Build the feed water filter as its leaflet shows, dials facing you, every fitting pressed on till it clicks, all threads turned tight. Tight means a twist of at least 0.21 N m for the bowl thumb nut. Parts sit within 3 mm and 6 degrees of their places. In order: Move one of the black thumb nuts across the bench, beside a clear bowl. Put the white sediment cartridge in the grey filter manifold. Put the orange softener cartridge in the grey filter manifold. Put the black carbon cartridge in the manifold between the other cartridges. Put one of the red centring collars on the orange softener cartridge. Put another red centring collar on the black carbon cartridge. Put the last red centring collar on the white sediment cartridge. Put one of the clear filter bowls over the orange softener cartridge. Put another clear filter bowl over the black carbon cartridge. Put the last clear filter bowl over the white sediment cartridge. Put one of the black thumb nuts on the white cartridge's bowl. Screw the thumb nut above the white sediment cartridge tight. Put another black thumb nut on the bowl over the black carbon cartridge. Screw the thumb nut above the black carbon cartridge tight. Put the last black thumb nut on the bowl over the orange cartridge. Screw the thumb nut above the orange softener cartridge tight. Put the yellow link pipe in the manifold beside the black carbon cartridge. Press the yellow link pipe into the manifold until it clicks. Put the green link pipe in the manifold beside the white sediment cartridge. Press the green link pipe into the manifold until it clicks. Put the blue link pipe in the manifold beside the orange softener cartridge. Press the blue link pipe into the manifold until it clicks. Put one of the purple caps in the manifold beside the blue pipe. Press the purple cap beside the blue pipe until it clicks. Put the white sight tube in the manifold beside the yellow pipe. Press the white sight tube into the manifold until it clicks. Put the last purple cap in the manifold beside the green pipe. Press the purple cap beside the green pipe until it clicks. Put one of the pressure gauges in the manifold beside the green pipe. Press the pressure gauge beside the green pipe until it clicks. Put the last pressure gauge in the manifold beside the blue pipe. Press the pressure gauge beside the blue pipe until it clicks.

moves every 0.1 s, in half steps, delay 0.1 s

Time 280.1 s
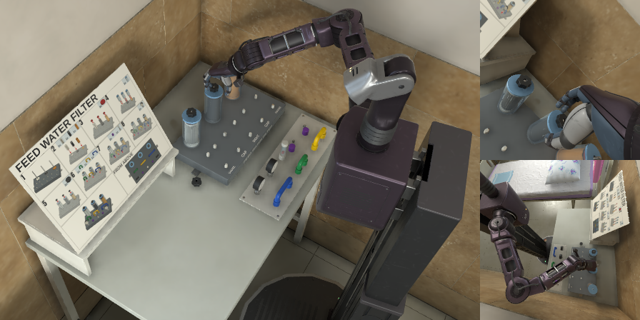C553 R508819548499600500408499540047t512510604i520569605m505569605r491534556l482533550e592751547

R517542395500468500500
R507544393500468500500
R497546394498468500500
R483548399498468498500
R471552404500466500500
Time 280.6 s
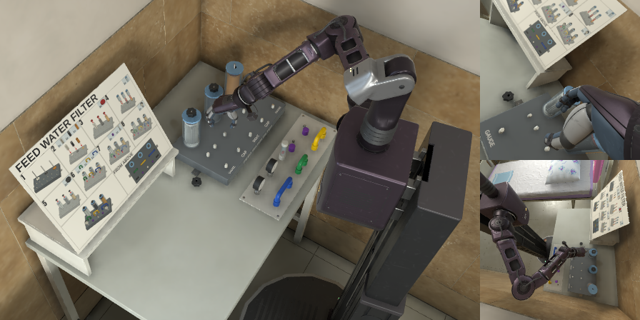C553 R511830522500600501401499513047t512510604i520569605m505569605r491533556l482533550e589757546

R458556411500466500500e426540477
R452560421500468500500e422538471
R451570435500470500500
R458582447500470500500
R473580464500478500500
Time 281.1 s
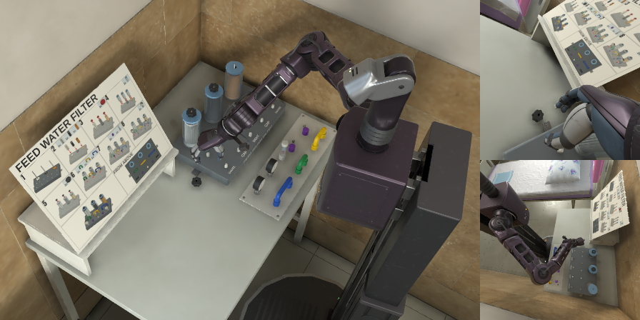C553 R501845501500600500401500484047t512510604i520569605m505569605r491533556l482533550e571768540

R487566481500488502500
R497540492
R500514498
R500500500500500500500
hold
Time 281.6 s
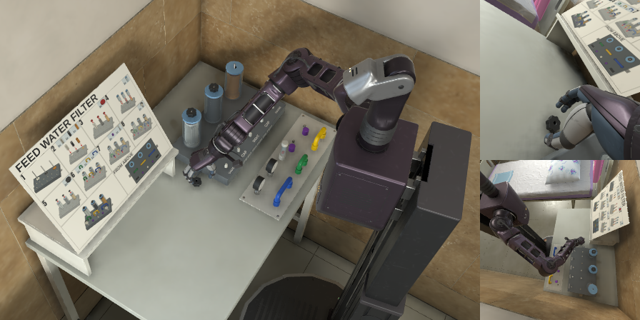C553 R497859496499600500404500474047t512510604i520569605m505569605r491533556l482533550e564776534

hold
R486512505
R475526512
R479538509
R490538505
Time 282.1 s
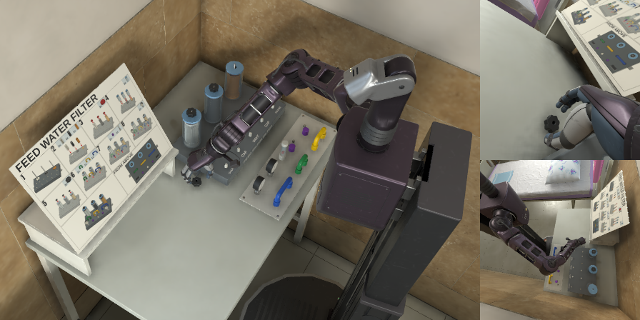C553 R494861498500600500404500473047t512510604i520569605m505569605r491533556l482533550e562777532

R500526500
hold
hold
hold
Rt501505500i500495500m500495500
